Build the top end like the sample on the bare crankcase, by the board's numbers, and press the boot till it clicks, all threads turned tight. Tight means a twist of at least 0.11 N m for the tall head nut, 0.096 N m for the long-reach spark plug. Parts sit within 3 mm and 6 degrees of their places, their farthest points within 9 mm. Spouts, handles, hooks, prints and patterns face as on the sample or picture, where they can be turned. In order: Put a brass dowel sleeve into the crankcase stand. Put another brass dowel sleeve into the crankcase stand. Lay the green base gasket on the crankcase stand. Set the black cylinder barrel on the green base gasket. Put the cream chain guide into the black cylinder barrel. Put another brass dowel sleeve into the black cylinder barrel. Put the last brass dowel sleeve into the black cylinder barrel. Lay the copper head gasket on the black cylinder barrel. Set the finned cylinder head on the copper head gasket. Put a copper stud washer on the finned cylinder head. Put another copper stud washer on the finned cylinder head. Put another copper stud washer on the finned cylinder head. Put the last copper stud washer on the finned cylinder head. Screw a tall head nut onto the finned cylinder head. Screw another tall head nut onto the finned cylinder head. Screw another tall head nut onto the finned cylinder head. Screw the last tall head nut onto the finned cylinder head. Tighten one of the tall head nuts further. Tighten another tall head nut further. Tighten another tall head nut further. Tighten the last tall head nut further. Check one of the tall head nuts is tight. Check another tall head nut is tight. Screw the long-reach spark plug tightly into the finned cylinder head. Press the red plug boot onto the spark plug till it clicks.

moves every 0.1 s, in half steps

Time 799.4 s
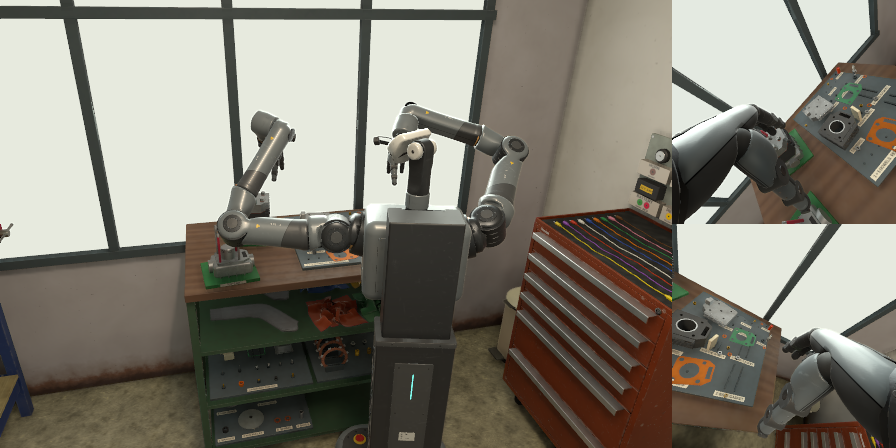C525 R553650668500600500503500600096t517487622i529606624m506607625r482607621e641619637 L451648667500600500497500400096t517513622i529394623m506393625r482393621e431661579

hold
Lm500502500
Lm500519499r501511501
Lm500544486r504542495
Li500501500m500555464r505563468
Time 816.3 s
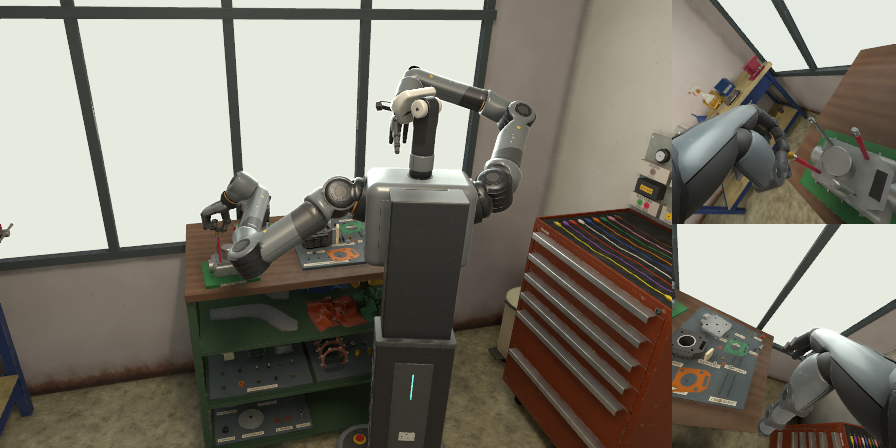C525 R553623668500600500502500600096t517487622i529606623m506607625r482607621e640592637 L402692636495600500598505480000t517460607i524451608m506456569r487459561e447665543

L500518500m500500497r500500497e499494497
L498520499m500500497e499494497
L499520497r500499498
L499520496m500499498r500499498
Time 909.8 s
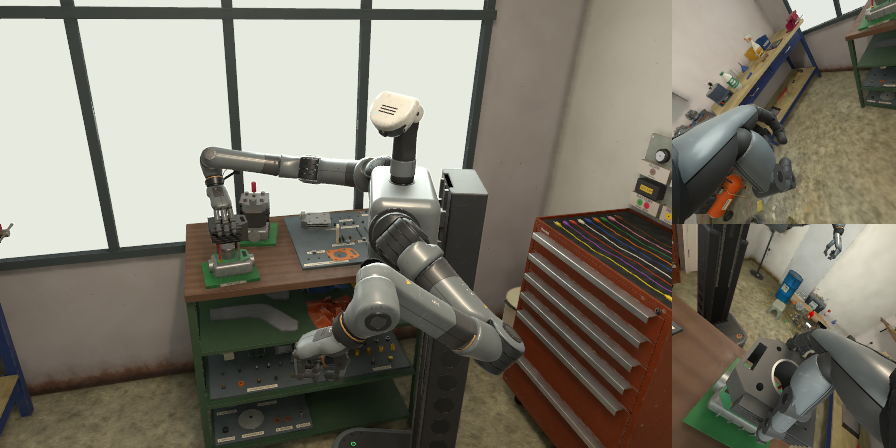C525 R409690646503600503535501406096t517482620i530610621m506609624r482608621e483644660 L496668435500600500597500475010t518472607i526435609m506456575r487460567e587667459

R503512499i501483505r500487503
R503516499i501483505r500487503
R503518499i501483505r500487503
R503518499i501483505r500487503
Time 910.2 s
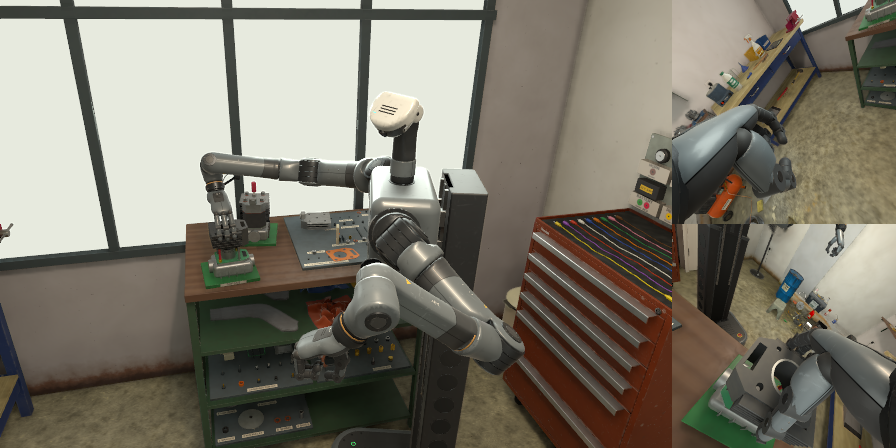C525 R409694646503600503535501406096t517482620i530610621m506609624r482608621e483646659 L496668435500600500597500475010t518472607i526435609m506456575r487460567e587667459

R503518499i501483505r500487503
R503518497i501483505r500486503
R503518497i501483505r500486503
R503516499i501483505r500487503
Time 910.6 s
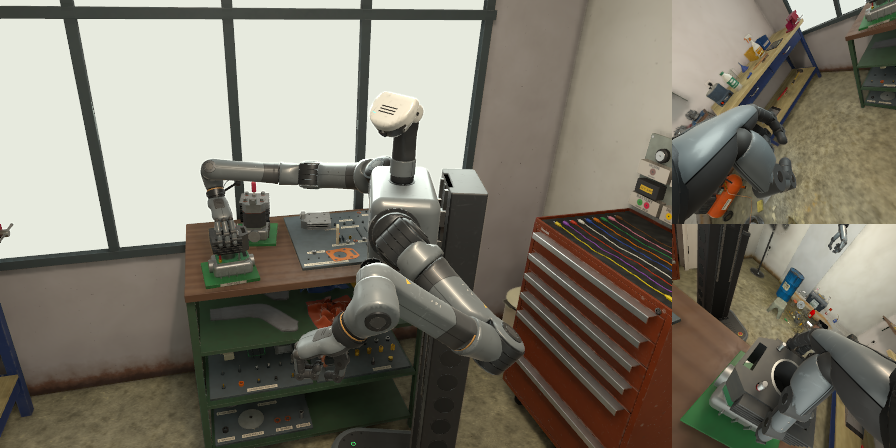C525 R409700646503600503535501406096t517482620i530610621m506608624r482608621e483648658 L496668435500600500597500475010t518472607i526435609m506456575r487460567e587667459

R504514499i501483505r500487503
R503508499i501483505r500487503e501500498
R503506499501498503500i501483505r500487503e499496502
R503504499i501483505r500487503
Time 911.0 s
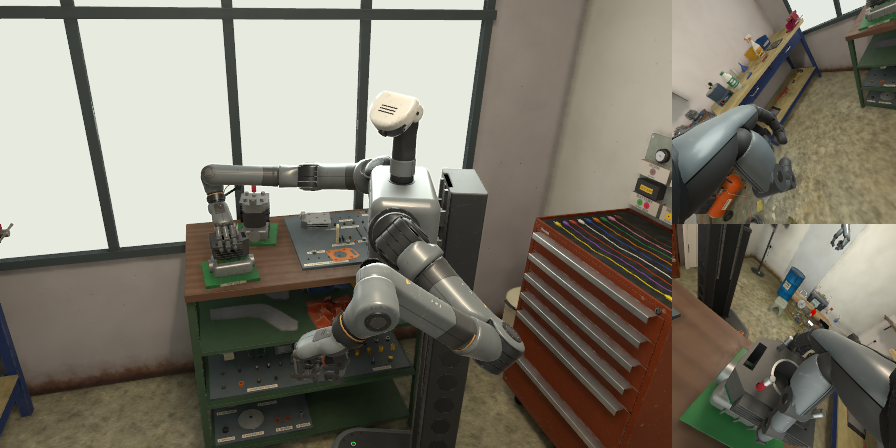C525 R409704646503600503535501406096t517482620i530610621m506608624r482608621e483649657 L496668435500600500597500475010t518472607i526435609m506456575r487460567e587667459

R505504498i501483505r500487503
R505506498500500500500i501483505r500487503
R503508499i501483504r500487503
R503508499i501483504r500487503
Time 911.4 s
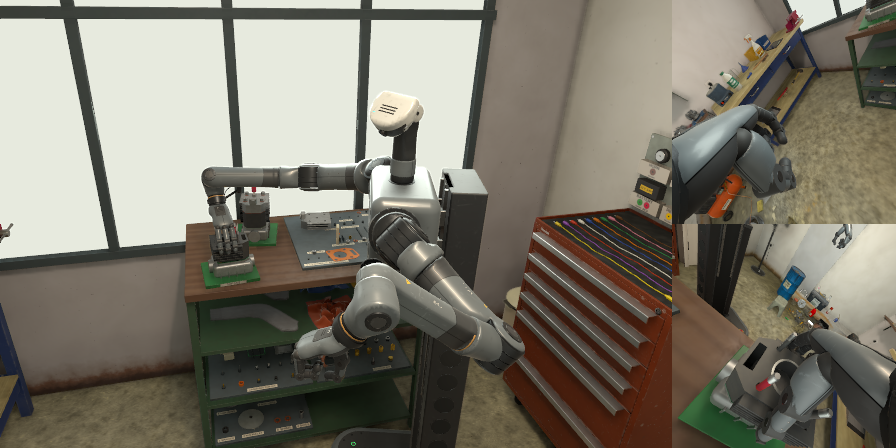C525 R409707646502600503535502406096t517482620i530610621m506608624r482608621e482649657 L496668435500600500597500475010t518472607i526435609m506456575r487460567e587667459

R504508499i501484504r500487503
R503510499i501485504r500487503
R503510499i501485504r500487503
Ri501485504r500487503
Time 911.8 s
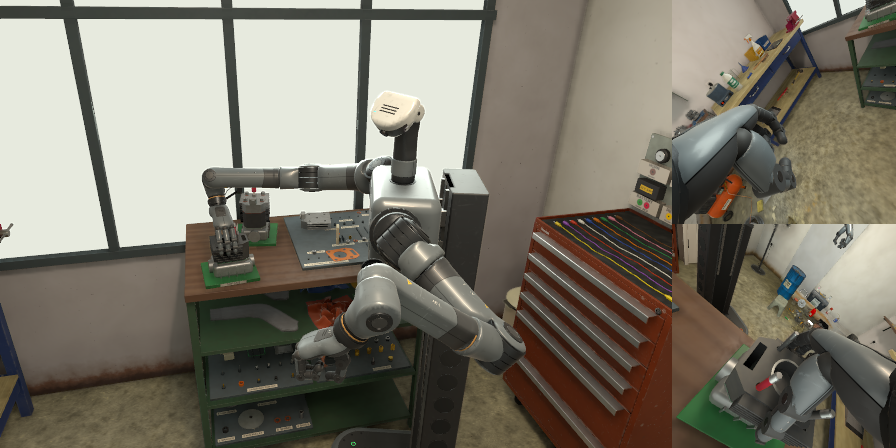C525 R409707646501600502535502406096t517481619i529609621m506608624r482607621e483650657 L496668435500600500597500475010t518472607i526435609m506456575r487460567e587667459

Ri501485504r500487503
Ri502485504r500487503
Ri502485504r500487503
R504514499t497513503i501491503m500492501r500492502
R504512499t499503501i500498501m500498500r500498501
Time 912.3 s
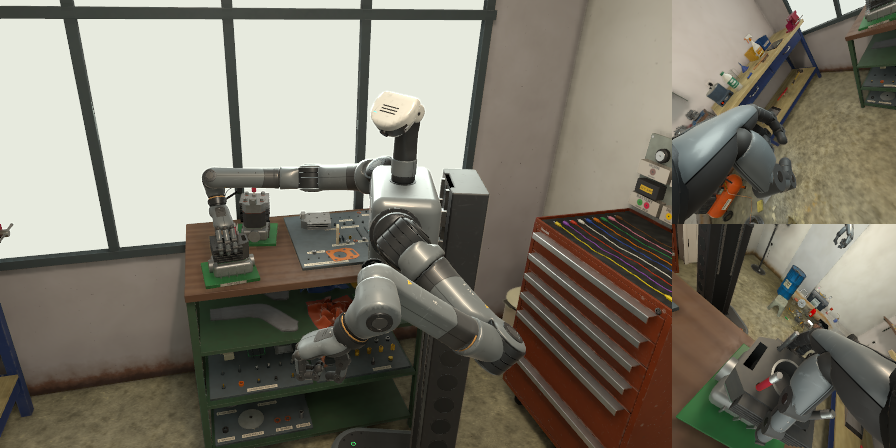C525 R409708646501600502535502406096t517481619i529609621m506608624r482607621e483650657 L496668435500600500597500475010t518472607i526435609m506456575r487460567e587667459

R504508501t500499500i500501500m500501500r500501500
R504504501t500499499i500501499m500502499r500501499
R504502501t500499499i500501499m500502499r500502499
R502498501t500497498i500502498m500503498r500503498
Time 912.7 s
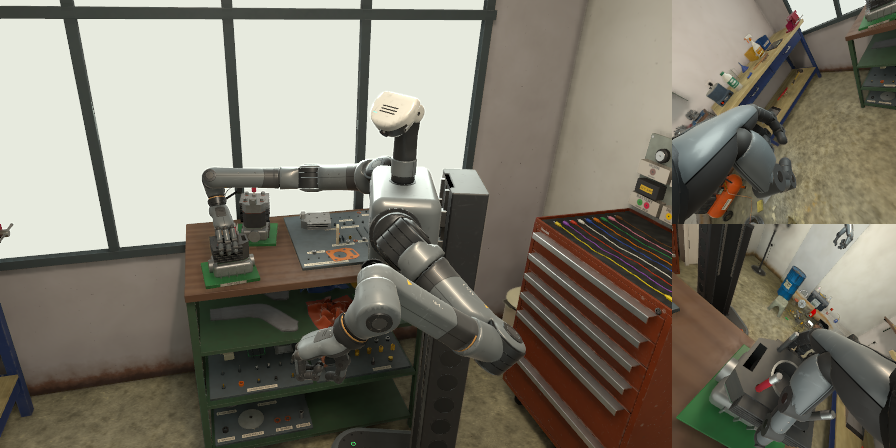C525 R409707646501600502535502406096t517478618i530611620m506610623r482609620e483650657 L496668435500600500597500475010t518472607i526435609m506456575r487460567e587667459

R502494501t500494496i501508495m500508494r499507495
R500494500t500492496i501510494m500510493r499513491
R500492500t500496498i501507496r499509494
R500490500i500502499
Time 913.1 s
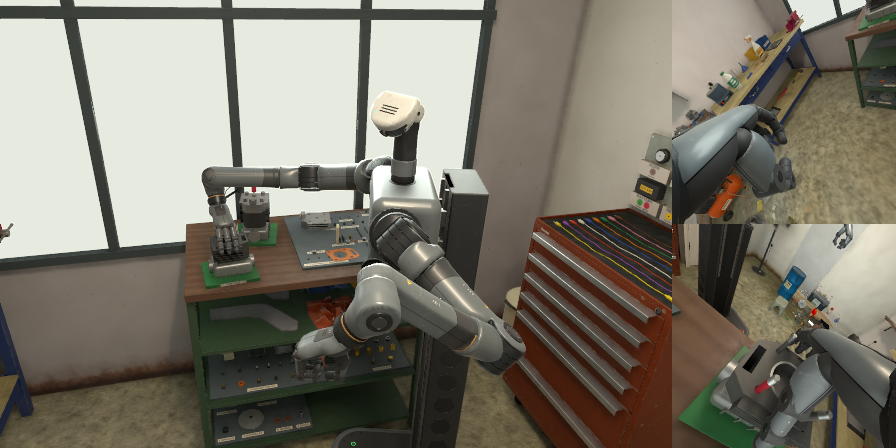C525 R409706646502600503535502406096t517472615i531620614m506620617r481621613e483649657 L496668435500600500597500475010t518472607i526435609m506456575r487460567e587667459

R500484500
R500472500t499500500
R500458500
R500444500
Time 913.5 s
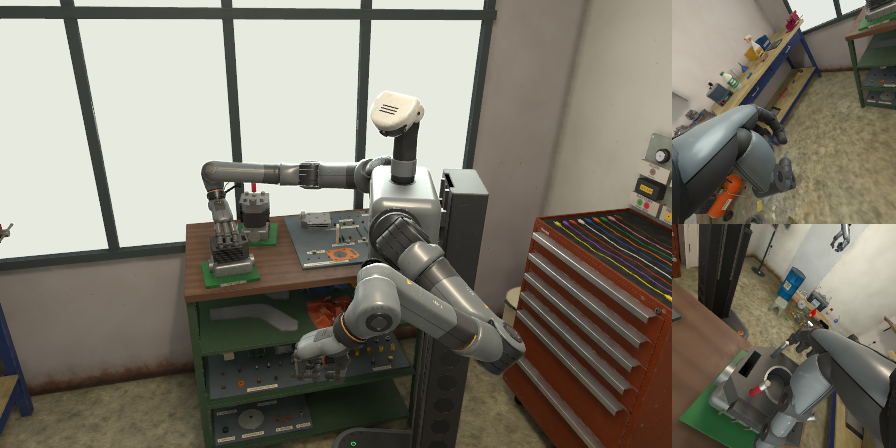C525 R409700646502600503535502406096t517472615i531620615m506621616r481621612e483647658 L496668435500600500597500475010t518472607i526435609m506456575r487460567e587667459

R502436501
R500436500
R500444500
R500458500
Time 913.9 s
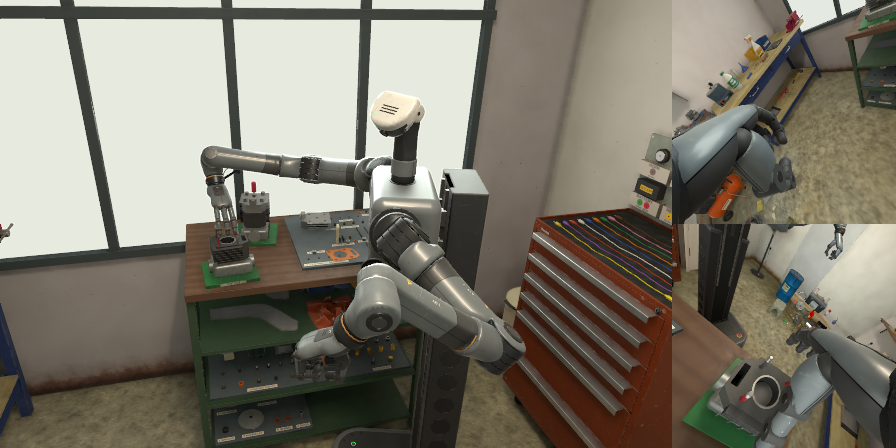C525 R409687646502600503535502406096t516472615i531620615m506621616r481621612e483643660 L496668435500600500597500475010t518472607i526435609m506456575r487460567e587667459

R500470500
R500484500
R500492500
hold
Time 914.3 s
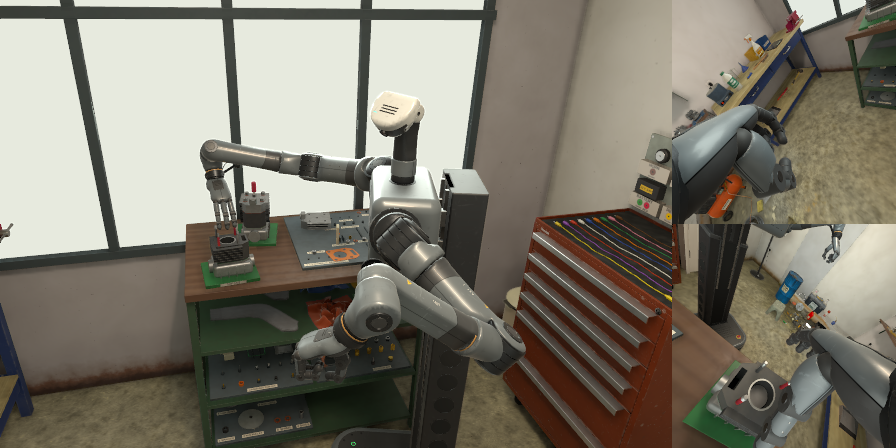C525 R409683646502600503535502406096t516472615i531620615m506621616r481621612e483641660 L496668435500600500597500475010t518472607i526435609m506456575r487460567e587667459

hold
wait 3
R499502502
R497504503
hold
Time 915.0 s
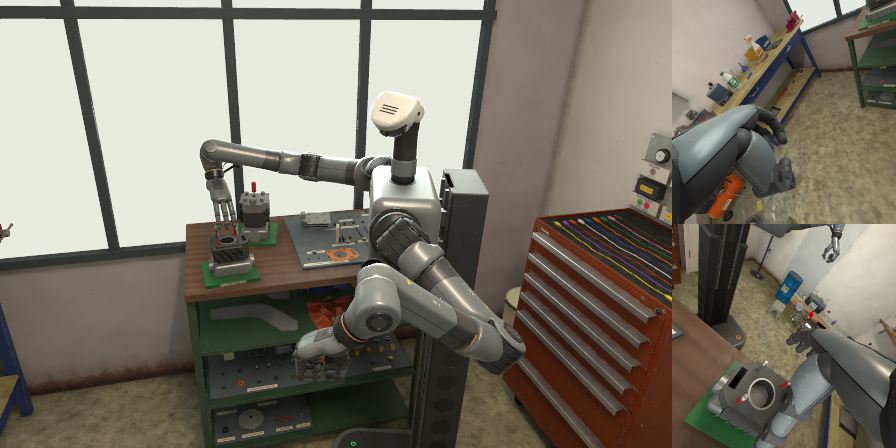C525 R409683646502600503535502406096t516472615i531620615m506621616r481621612e483641660 L496668435500600500597500475010t518472607i526435609m506456575r487460567e587667459

R500500500
hold
hold
Rt500502501i500498502m500493502r500498501
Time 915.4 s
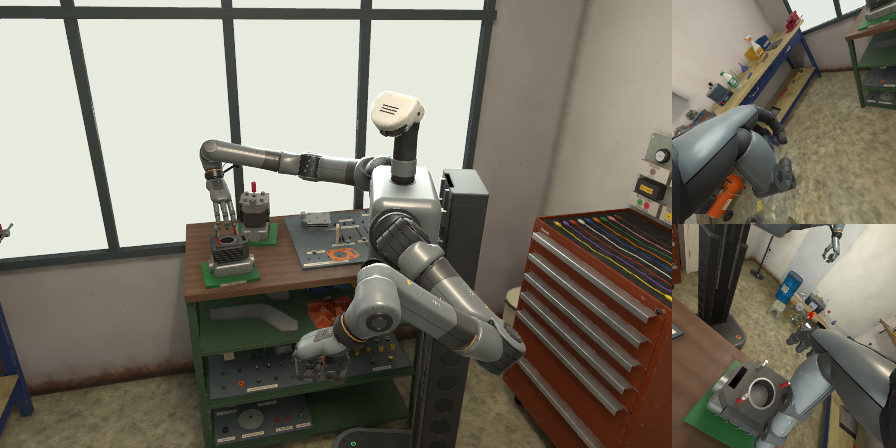C525 R409683647502600503535502406096t516472615i531620615m506621616r481621612e483641660 L496668435500600500597500475010t518472607i526435609m506456575r487460567e587667459

Rt500506503i499494505m500467502r502482504
Rt501511505i499489507m500435483r505438494
Rt500512506i498488507m500435463r506426468
Rt500510504m500460462r504445452
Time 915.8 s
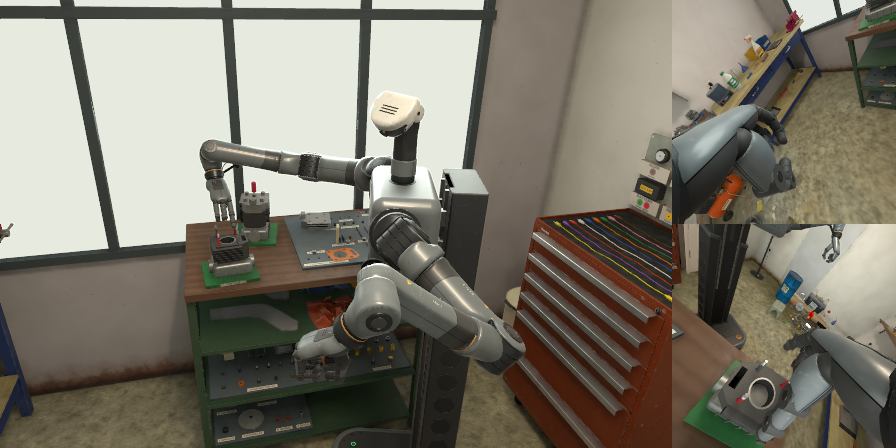C525 R409683647502600503535502406080t517484620i529609622m506551593r487550596e483641660 L496668435500600500597500475010t518472607i526435609m506456575r487460567e587667459

hold
Ri500498501r500496485
Rm500499495r500499494
Rm500499496
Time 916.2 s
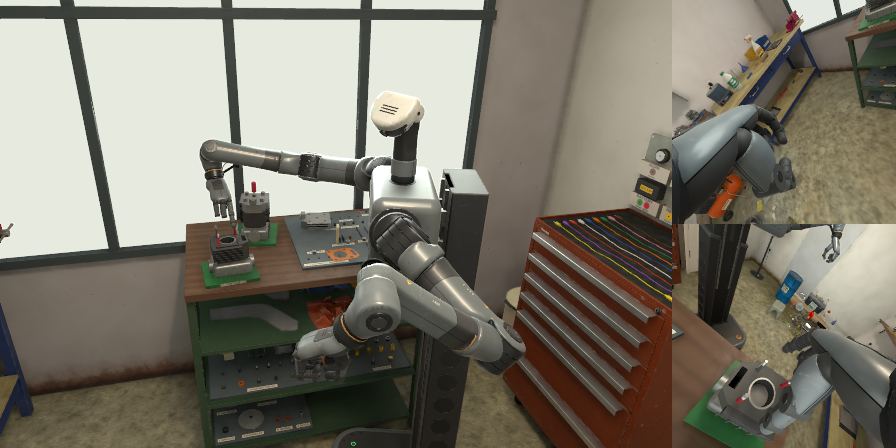C525 R409683647502600503535502406071t517487622i529606624m506545577r487540569e483641660 L496668435500600500597500475010t518472607i526435609m506456575r487460567e587667459

hold
hold
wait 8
Re498514495
Re495524490
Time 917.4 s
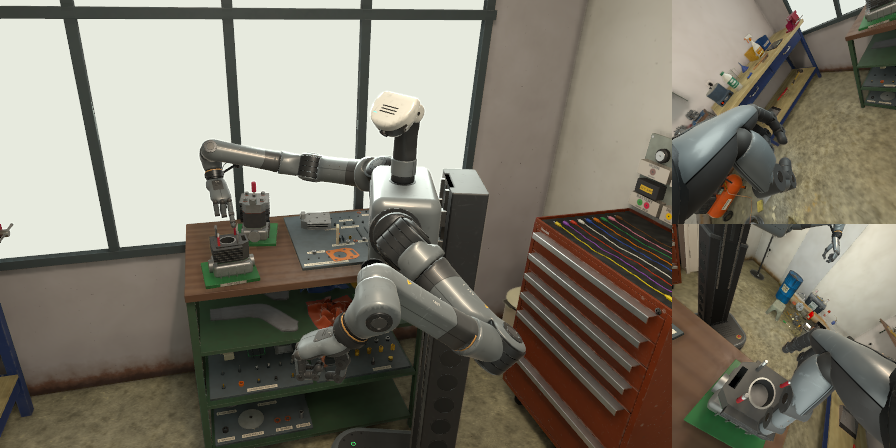C525 R409683647502600503535502406071t517487622i529605624m506544575r487540567e483642659 L496668435500600500597500475010t518472607i526435609m506456575r487460567e587667459

Re496528486
R505500504500502500500t500512502i500496501
R518504510500508500500t500516501i499490501
R533508522500518500500t500518495i499489501e551512554
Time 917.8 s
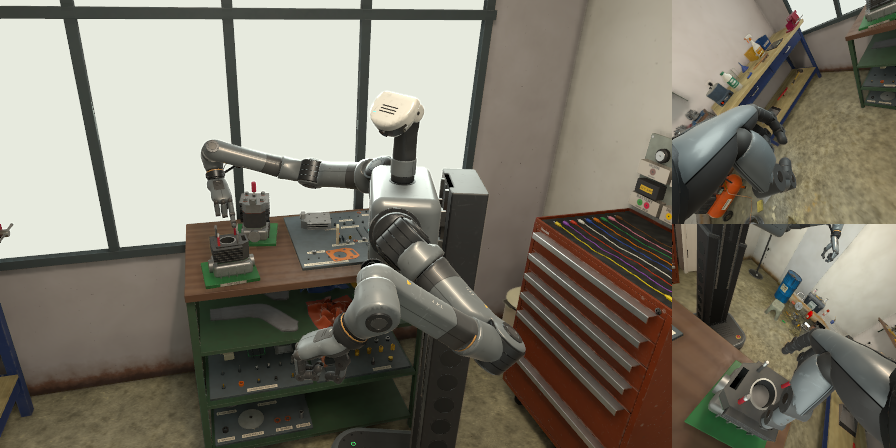C525 R410683647502600503533502406059t517497623i528600625m506544575r487540567e484647660 L496668435500600500597500475010t518472607i526435609m506456575r487460567e587667459

R552514533500538500500t500514489i499488497e582514581
R563516539500554500500t500512486i499488492
R563514539497562501500t500504493i499487486
R558512535497564501500t500503496i499492490
